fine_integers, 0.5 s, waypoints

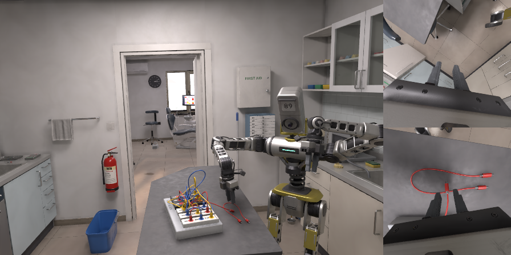R 496 -156 75, -12 5 -99, 40 91 0, 29. L 417 221 290, 24 0 -97, -88 42 -22, 29. Base. Camera 1657 598 679, -75 -65 -15, -65 76 -4
49614,-15599,7469,-6208,-29434,-408,2925,41735,22060,28954,-15764,24686,-1994,2884,0,0,0

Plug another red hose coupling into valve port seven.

49596,-15842,2458,-7269,-27706,-1023,2925,41747,22072,28934,-15766,24687,-1990,2884,-1,-1,-2
